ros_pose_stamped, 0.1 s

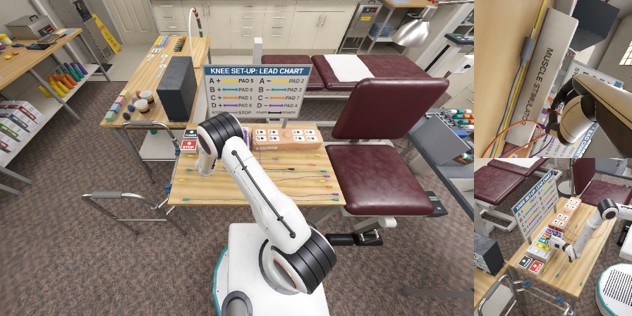R 704 171 90, 50 -83 -26, 86 50 9, 0, tips 23 53 154, 26 79 157, 9 65 89, -15 61 79, -32 60 72. Base. Head 0 54. Camera 14 158 864, 58 0 -81, 0 -100 0
pose: {position: {x: 0.7043, y: 0.1708, z: 0.0902}, orientation: {x: 0.420, y: 0.673, z: -0.275, w: 0.543}}
gripper: {position: 0.0000}
thumb: {thumb_x: 0.0231, thumb_y: 0.0533, thumb_z: 0.1540}
index: {index_x: 0.0264, index_y: 0.0788, index_z: 0.1567}
middle: {middle_x: 0.0090, middle_y: 0.0646, middle_z: 0.0890}
ring: {ring_x: -0.0149, ring_y: 0.0614, ring_z: 0.0789}
little: {little_x: -0.0316, little_y: 0.0599, little_z: 0.0718}
base: {forward: 0.0000, left: 0.0000, turn_left: 0.000}
head: {pan: 0.001, tilt: 0.951}

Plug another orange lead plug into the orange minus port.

pose: {position: {x: 0.7032, y: 0.1694, z: 0.0865}, orientation: {x: 0.419, y: 0.674, z: -0.277, w: 0.542}}
thumb: {thumb_x: 0.0271, thumb_y: 0.0683, thumb_z: 0.1470}
index: {index_x: 0.0284, index_y: 0.0649, index_z: 0.1487}
middle: {middle_x: 0.0091, middle_y: 0.0646, middle_z: 0.0891}
ring: {ring_x: -0.0144, ring_y: 0.0610, ring_z: 0.0790}
little: {little_x: -0.0308, little_y: 0.0598, little_z: 0.0723}
